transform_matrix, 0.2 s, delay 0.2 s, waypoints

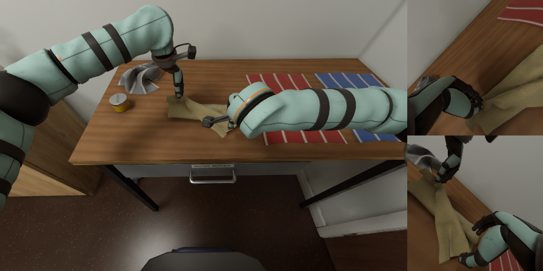R 525 -79 182, 18 3 -98, 98 -11 18, 49, tips 12 9 104, 18 70 105, 3 70 105. L 624 78 182, -40 -6 -91, -91 3 40, 0, tips 14 -38 103, 19 -47 105, 3 -46 104. Base. Head 0 39. Camera 212 -1 524, 59 0 -81, 0 -100 0
right matrix: 0.103 0.978 0.183 0.525 0.993 -0.111 0.035 -0.079 0.055 0.179 -0.982 0.182; gripper: 0.049; thumb: 0.012 0.009 0.104; index: 0.018 0.070 0.105; middle: 0.003 0.070 0.105
left matrix: -0.006 -0.915 -0.404 0.624 -0.998 0.032 -0.058 0.078 0.066 0.403 -0.913 0.182; gripper: 0.000; thumb: 0.014 -0.038 0.103; index: 0.019 -0.047 0.105; middle: 0.003 -0.046 0.104
base: 0.000 0.000 0.000
head: -0.002 0.680

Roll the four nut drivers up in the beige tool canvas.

right matrix: 0.132 0.989 0.062 0.525 0.991 -0.133 0.004 -0.068 0.012 0.060 -0.998 0.164; gripper: 0.036; thumb: 0.013 0.016 0.104; index: 0.018 0.063 0.105; middle: 0.003 0.064 0.105
left matrix: -0.008 -0.918 -0.397 0.624 -0.998 0.033 -0.058 0.078 0.066 0.396 -0.916 0.182; thumb: 0.015 -0.046 0.100; index: 0.018 -0.040 0.102; middle: 0.004 -0.045 0.104
